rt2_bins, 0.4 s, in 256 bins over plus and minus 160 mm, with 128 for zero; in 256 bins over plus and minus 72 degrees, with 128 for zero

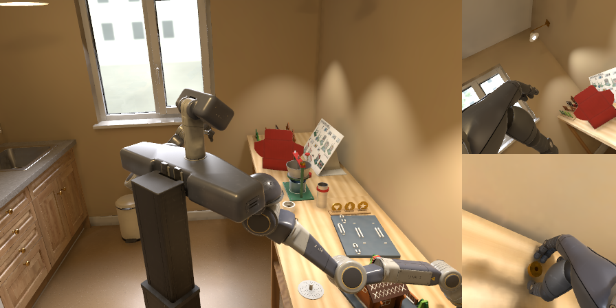R 480 -726 17, -1 0 -100, 50 -87 -1, 41, tips 14 19 124, 24 75 126, 6 75 125, -10 41 66, -22 39 60. L 520 418 459, 73 22 -64, -62 -18 -76, 96, tips 15 12 123, 21 -106 124, 4 -106 125, -13 -107 122, -28 -104 102. Base. Camera -569 -721 942, 67 64 -37, 68 -73 -4

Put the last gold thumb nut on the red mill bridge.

0 128 128 127 128 128 128 172 129 132 128 128 123 128 128 125 128 128 128 128 128 128 128 128 128 128 128 128 128 0 128 128 128 128 128 128 128 128 128 128 128 128 128 128 128 128 128 128
